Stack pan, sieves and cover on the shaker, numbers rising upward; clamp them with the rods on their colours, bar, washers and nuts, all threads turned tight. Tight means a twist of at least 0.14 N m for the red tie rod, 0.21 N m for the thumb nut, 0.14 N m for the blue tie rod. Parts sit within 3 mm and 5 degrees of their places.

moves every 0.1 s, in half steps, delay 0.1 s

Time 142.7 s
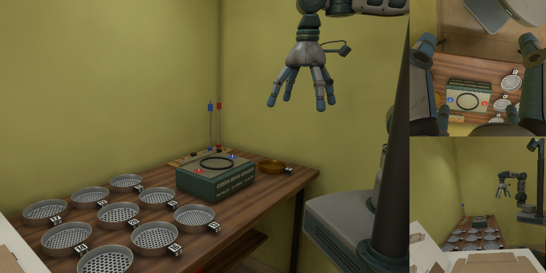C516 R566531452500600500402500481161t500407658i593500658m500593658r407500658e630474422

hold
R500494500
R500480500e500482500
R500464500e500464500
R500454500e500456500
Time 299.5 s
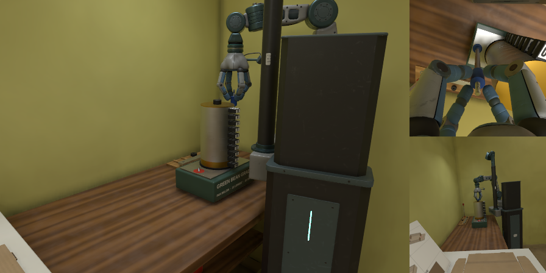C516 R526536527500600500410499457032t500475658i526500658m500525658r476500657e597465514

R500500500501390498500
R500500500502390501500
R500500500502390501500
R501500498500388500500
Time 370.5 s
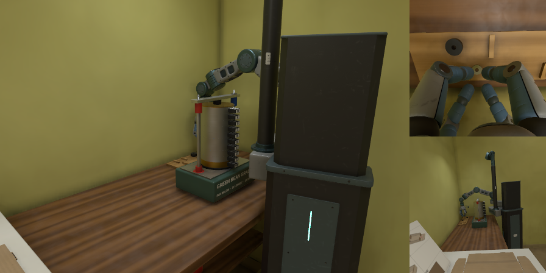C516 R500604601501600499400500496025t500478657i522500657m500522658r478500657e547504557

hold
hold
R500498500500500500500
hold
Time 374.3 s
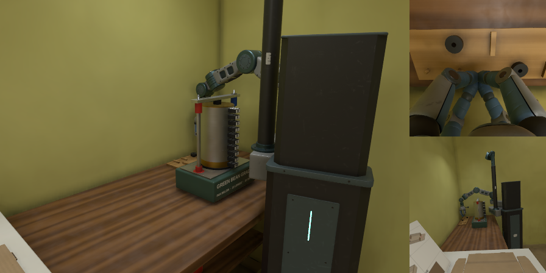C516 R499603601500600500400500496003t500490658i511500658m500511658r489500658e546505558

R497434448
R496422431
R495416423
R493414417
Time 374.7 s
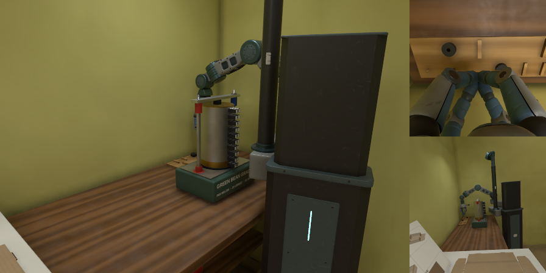C516 R498590591500600500400500496003t500490658i511500658m500511658r489500658e550494551

R496416414
R494416413e531456448
R494418413e530460450
R495420411
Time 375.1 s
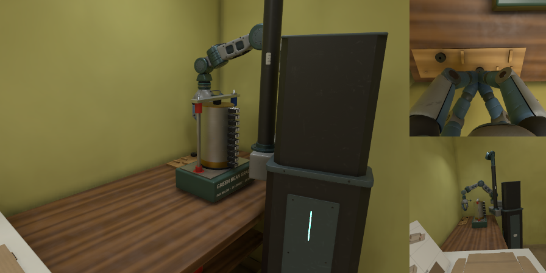C516 R497572573500600501400500496003t500490658i511500658m500511658r489500658e556482539

R493420410
R493420410
R494422409
R493422407
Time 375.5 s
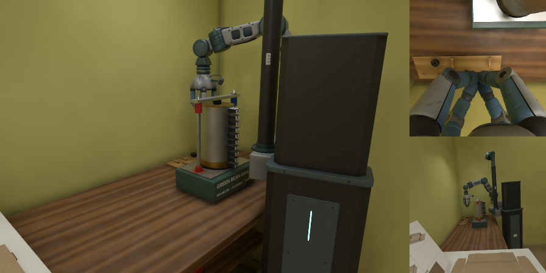C516 R496555554500600501400500496003t500490658i511500658m500511658r489500658e562473528

R493424407
R494426406
R493428403
R491428402
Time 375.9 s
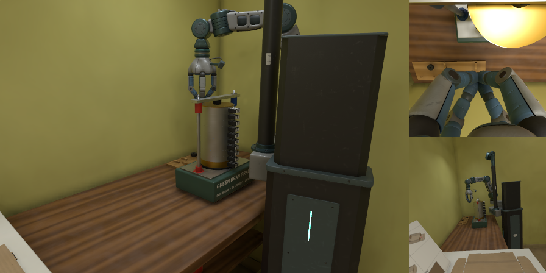C516 R495539535500600500400500496003t500490658i511500658m500511658r489500658e566468520

R491432402
R493436400
R493442396
R493454396
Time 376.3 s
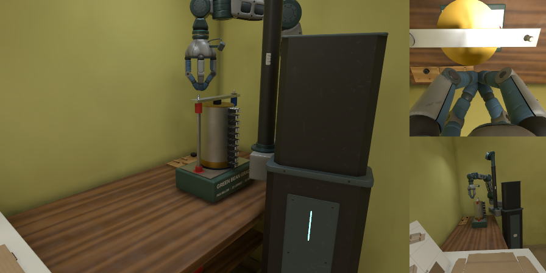C516 R494524513500600500400500496003t500490658i511500658m500511658r489500658e566466514

R494478406
R494502420
R496526447
R497536475
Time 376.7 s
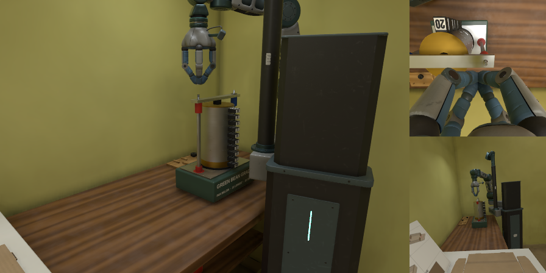C516 R493518493500600500400500496003t500490658i511500658m500511658r489500658e562465509

R500526493
hold
hold
hold
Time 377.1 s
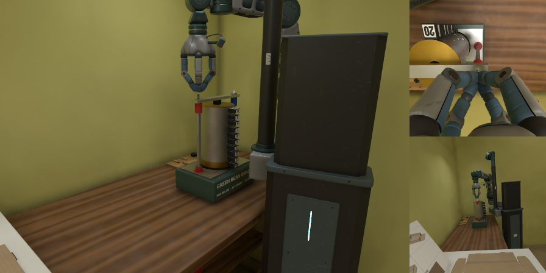C516 R492524490500600500400500496003t500490658i511500658m500511658r489500658e562466508

R500508500
R502518501
R502518501
R500512500
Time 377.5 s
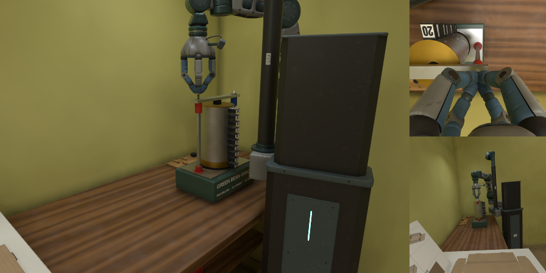C516 R492526490500600500400500496003t500490658i511500658m500511658r489500658e562466508

hold
hold
hold
Rt500507496i490500494m500489494r510500494
Rt500500498i498500497m500498497r501500497
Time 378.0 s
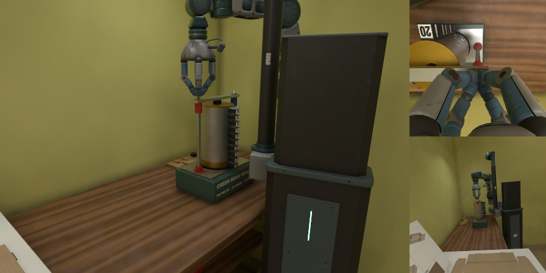C516 R492527490500600500400500496003t500490658i511500658m500511658r489500658e562466508

Rt500491499i508500499m500508499r492500499
Rt500489500i511500500m500511500r489500500
Rm500510500
hold
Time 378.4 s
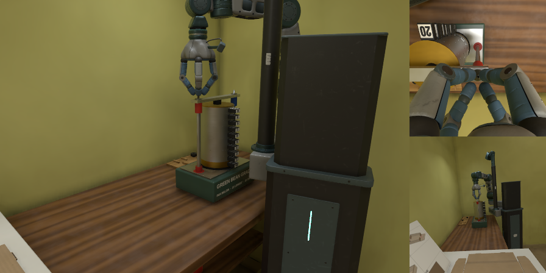C516 R492527490500600500400500496019t500481658i519500657m500518658r482500657e562466508

hold
hold
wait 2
R503478507t500489500i510500500m500510500r490500500
R505456518
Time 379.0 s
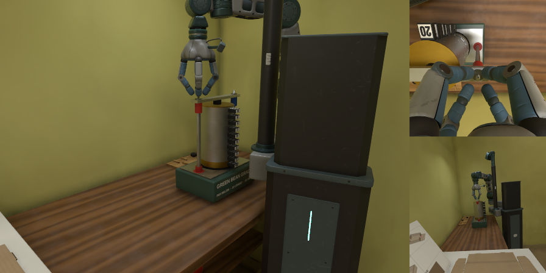C516 R492527490500600500400500496026t500478658i522500658m500522657r478500658e562466508

R510456547r491500500
R517472577i504500500m500504500e527490510
R524496601e535488513
R525522609e534494517
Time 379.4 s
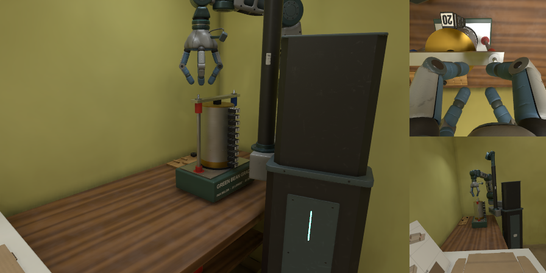C516 R495519502500600500400500496046t500468658i532500658m500532657r468500658e565465510

R526540612
R526548612
R525554606
R522558602
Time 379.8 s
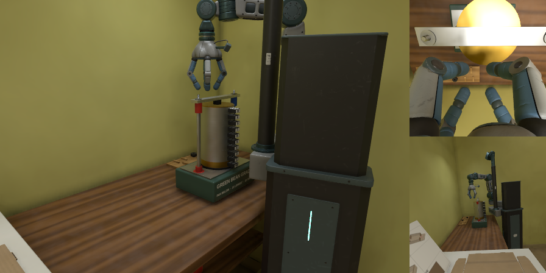C516 R500528526500600499400500496046t500467658i532500658m500532657r467500658e571464515

R522564602502496501500
R524566601502488501500
R523568598502474501500
R521570597502464501500
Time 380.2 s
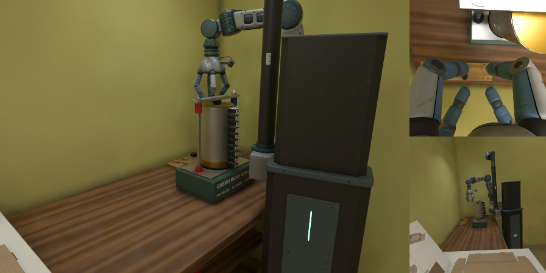C516 R505542548500600499401500489046t500467658i532500658m500532657r467500658e572465521

R521574594502456501500
R520576591502452501500
R519578588502450501500
R518582587503450499500
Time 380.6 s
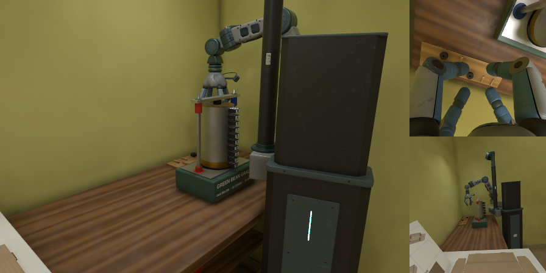C516 R510558568500600499409500458046t500467658i532500658m500532657r467500658e568470531

R517586585503450499500
R518590580502450501500
R517592577502450501500
R516596572502450501500
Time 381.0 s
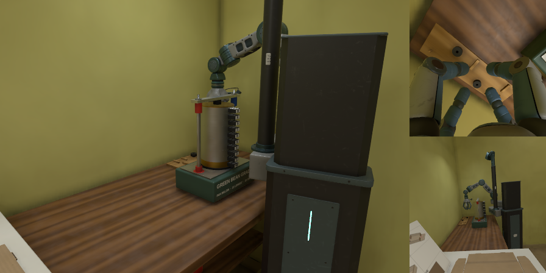C516 R514577586501600499431500428046t500467658i532500658m500532657r467500658e563478543

R512600560502452501500
R509600549502456501500
R506582532503466502500
R500560514503478502500
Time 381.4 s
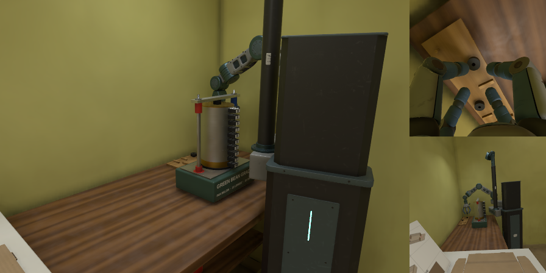C516 R517598599501600499459499409046t500467658i532500658m500532657r467500658e559492555

R499530502
R498510499
hold
hold
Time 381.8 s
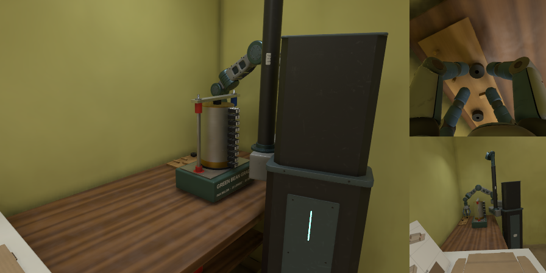C516 R517604600500600500465500406046t500467658i532500658m500532657r467500658e557496557

R499526502
R498550503
R499550502
R500534500500498500500
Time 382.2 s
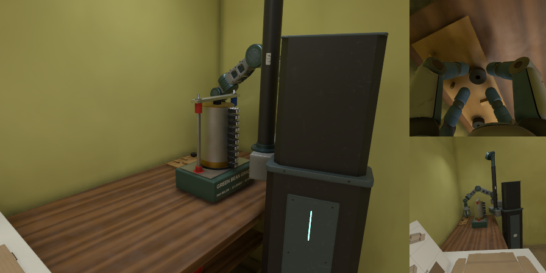C516 R516610600500600500465500406046t500467658i532500658m500532657r467500658e556499559

R501518498
hold
hold
hold
Rt500506500i494500500m500495500r506500500
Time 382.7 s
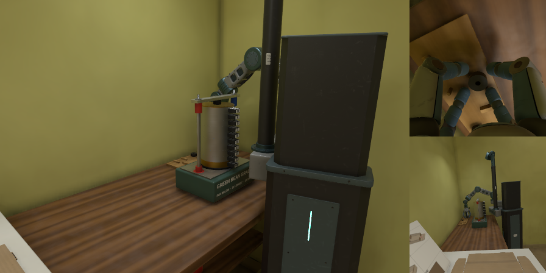C516 R516614600500600500466500406046t500467658i532500658m500532657r467500658e555502560

hold
Rt500506500m500495500r506500500
Rt500506500i494500500m500495500r506500500
Rt500506500i494500500m500495500r506500500
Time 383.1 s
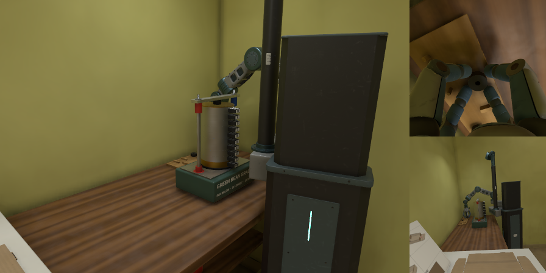C516 R516614600500600500466500406035t500474658i527500658m500528657r473500658e555502560

Rt500506500i494500500m500495500r506500500
Ri497500500m500495500r503500500
Rt500506497i491500496m500491497r510500496
Rt500512493i482500490m500482491r519500490
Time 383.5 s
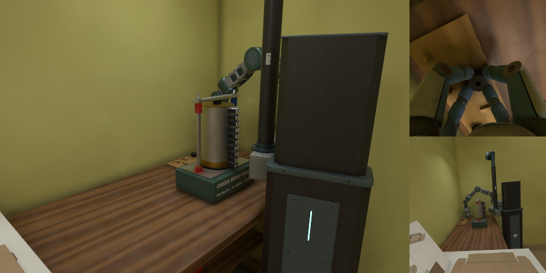C516 R516614600500600500466500406028t500478659i523500659m500524658r477500659e555502560

Rt500517490i475500485m500476486r525500485
R500496500i476500486r524500486
R502478494500498500500t500515492i477500487
R504454483500496500500
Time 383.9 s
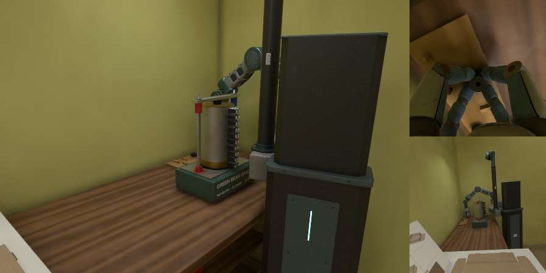C516 R516613600500600500466500406024t500480657i521500657m500523657r478500657e555502560

R504428467500488500500
R506410454500480500500
R507402445500472500500
R507400441498464499500
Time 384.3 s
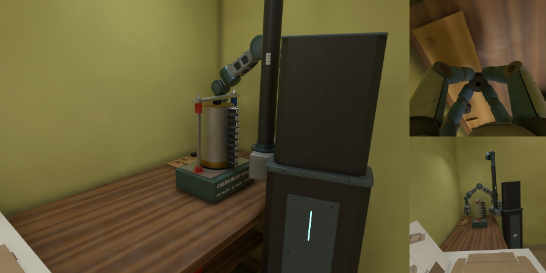C516 R517597592499600500476500403024t500480657i522500657m500523657r479500657e559491553

R508400439498460499500
R508402439498458499500
R508402436498458499500
R508402436499458497500
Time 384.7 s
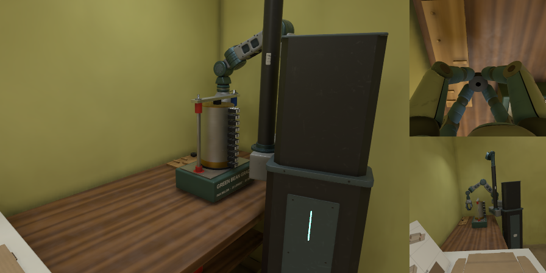C516 R519575579499600500506500400024t500480657i522500657m500523657r479500657e568477541

R509404434499458497500
R509404434498458499500
R508404432498456499500
R508404432498456499500
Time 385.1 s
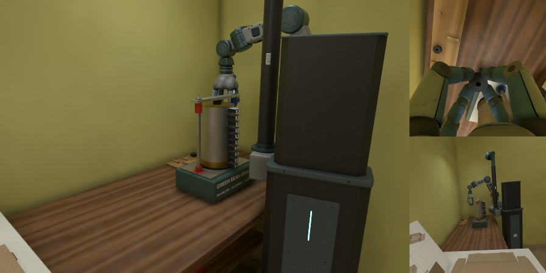C516 R521555565499600501536501407024t500480657i522500657m500523657r479500657e579469530

R508406429498458499500
R508408429498458499500
R507410426498458499500
R508412424498458499500
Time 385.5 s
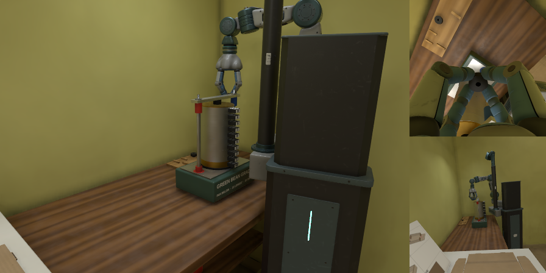C516 R523535550499600501563501423024t500480657i522500657m500523657r479500657e588464521

R508418420498458499500
R510430418499458497500
R509460430499464497500t500514493m500477487
R507494445499472497500
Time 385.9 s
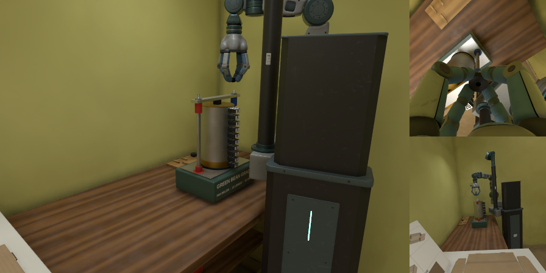C516 R525518533499600500584501445024t500480657i522500657m500523657r479500657e595463516

R504524464498480499500
R500538481500488500500
R500528493500494500500
R501510498
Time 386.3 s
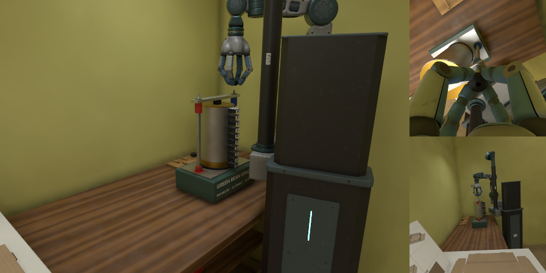C516 R526523527500600500590500457024t500480657i522500657m500523657r479500657e597463516

hold
hold
R499502502
R496504502
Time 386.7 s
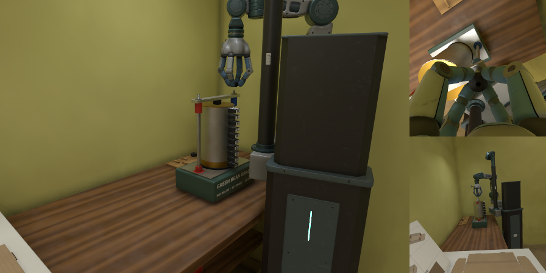C516 R526524527500600500590500457024t500480657i522500657m500523657r479500657e597463516

R497510501
R500516500
R500514500
R500510500
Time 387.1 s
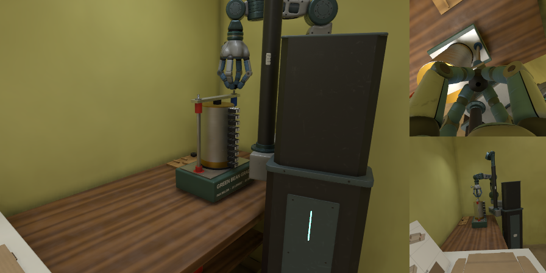C516 R526526527500600500590500457024t500480657i522500657m500523657r479500657e597463516

hold
hold
hold
R500504500500510500500
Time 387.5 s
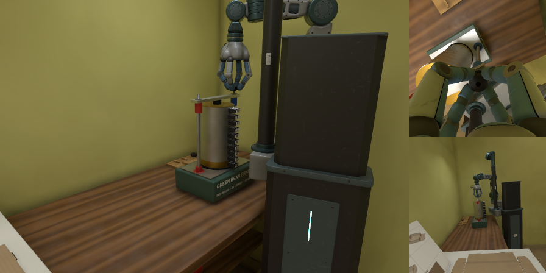C516 R526527527500600500590500457024t500480657i522500657m500523657r479500657e597463516

R500508500500526500500
R500506500500550500500
R500504500500570500500
R500502500500590500500
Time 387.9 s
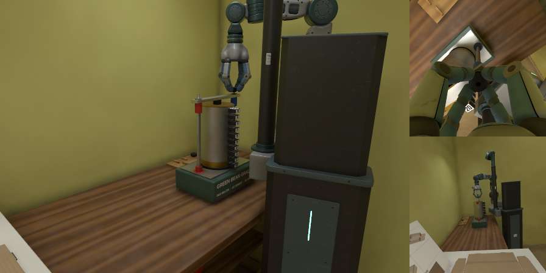C516 R526528527500600500575500434024t500480657i522500657m500523657r479500657e597463516

R500500500500604500500
R500500500500610500500
R499500497500612500500
R498500499500612500500
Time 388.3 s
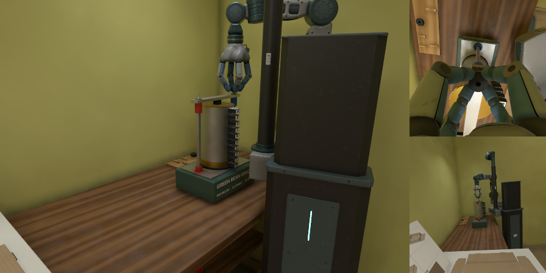C516 R526528527500600500508500400024t500480657i522500657m500523657r479500657e597463516

R498500499500610500500
R498500499500610500500
R498500499500610500500
R498500499500612500500
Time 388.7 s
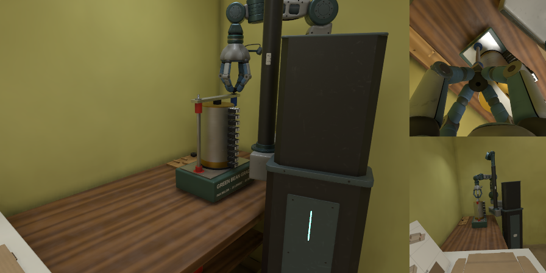C516 R526529527500600500432500426024t500479657i522500657m500523657r479500657e597463515

R498500499500612500500
R497500501500610500500
R497500501500610500500
R497500501500612500500
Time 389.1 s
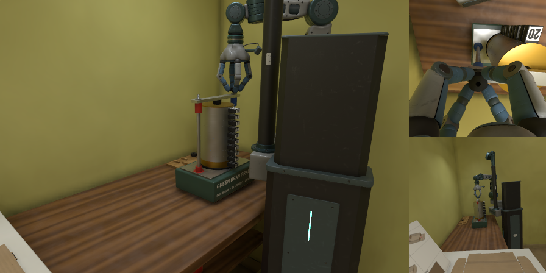C516 R526529527500600500400500500024t500479657i522500657m500522657r479500657e597463515

R497500501499612502500
R497500501499610502500
R497500501500610500500e498498506
R497500501500612500500
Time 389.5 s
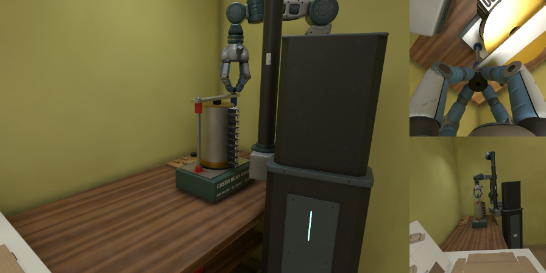C516 R526529527500600500433500574024t500479657i521500657m500522657r478500657e597463515

R499500502500612500500
R499500502500610500500t500514494m500477487
R499500502500610500500
R499500502501612503500
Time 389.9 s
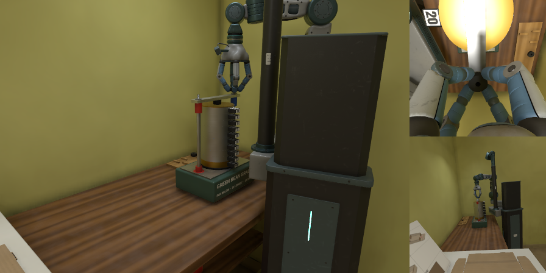C516 R526529527501600500509500600024t500479657i521500657m500522657r478500657e597463515

R499500502500612500500
R499500502500612500500
R499500502500612500500
R500500500502612501500
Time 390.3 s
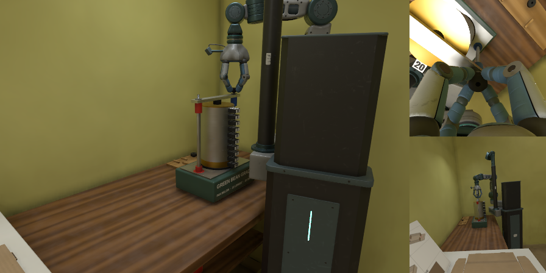C516 R526529527500600500580500560024t500479657i521500657m500523657r478500657e597463515

R500500500500604500500
R500500500500564500500
R500500500500522500500
hold
